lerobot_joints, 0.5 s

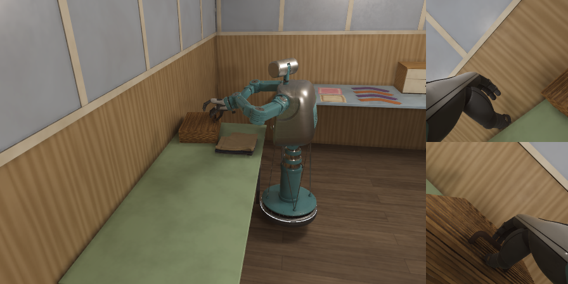R joints 97 8 -104 88 17 -63 94, 627 74 136, 47 13 -87, 84 23 49, 35, tips 15 22 125, 21 71 126, 4 72 125. L joints 128 82 -107 133 31 -69 77, 536 376 302, 55 16 -82, -79 -21 -57, 48, tips 15 -16 124, 21 -78 125, 4 -78 125. Torso joints 252. Base. Camera -298 2243 1040, 36 -83 -43, -92 -38 -3
{"right_j1.pos": 96.7, "right_j2.pos": 7.5, "right_j3.pos": -103.9, "right_j4.pos": 88.2, "right_j5.pos": 16.8, "right_j6.pos": -62.5, "right_j7.pos": 94.4, "right_grip.pos": 36, "right_thumb_x.pos": 15.1, "right_thumb_y.pos": 21.8, "right_thumb_z.pos": 124.5, "right_index_x.pos": 21.1, "right_index_y.pos": 71.2, "right_index_z.pos": 125.7, "right_middle_x.pos": 4.0, "right_middle_y.pos": 71.6, "right_middle_z.pos": 125.4, "left_j1.pos": 127.7, "left_j2.pos": 82.1, "left_j3.pos": -107.4, "left_j4.pos": 133.3, "left_j5.pos": 30.9, "left_j6.pos": -69.3, "left_j7.pos": 77.0, "left_grip.pos": 50, "left_thumb_x.pos": 15.1, "left_thumb_y.pos": -15.6, "left_thumb_z.pos": 124.4, "left_index_x.pos": 21.3, "left_index_y.pos": -78.4, "left_index_z.pos": 125.5, "left_middle_x.pos": 4.3, "left_middle_y.pos": -78.0, "left_middle_z.pos": 125.0, "t1.pos": 252.0, "forward.pos": 0.0, "left.pos": 0.0, "turn_left.pos": 0.0}

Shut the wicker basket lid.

{"right_j1.pos": 97.5, "right_j2.pos": 8.6, "right_j3.pos": -103.3, "right_j4.pos": 91.2, "right_j5.pos": 17.6, "right_j6.pos": -64.4, "right_j7.pos": 93.9, "right_grip.pos": 73, "right_thumb_x.pos": 14.9, "right_thumb_y.pos": -9.4, "right_thumb_z.pos": 121.8, "right_index_x.pos": 21.1, "right_index_y.pos": 79.2, "right_index_z.pos": 125.7, "right_middle_x.pos": 4.0, "right_middle_y.pos": 79.6, "right_middle_z.pos": 125.5, "left_j1.pos": 127.8, "left_j2.pos": 82.1, "left_j3.pos": -107.4, "left_j4.pos": 133.3, "left_j5.pos": 31.1, "left_j6.pos": -69.4, "left_j7.pos": 76.9, "left_grip.pos": 50, "left_thumb_x.pos": 15.4, "left_thumb_y.pos": -15.3, "left_thumb_z.pos": 124.5, "left_index_x.pos": 21.2, "left_index_y.pos": -78.2, "left_index_z.pos": 125.5, "left_middle_x.pos": 4.4, "left_middle_y.pos": -78.1, "left_middle_z.pos": 124.9, "t1.pos": 251.5, "forward.pos": 0.0, "left.pos": -0.1, "turn_left.pos": 0.0}
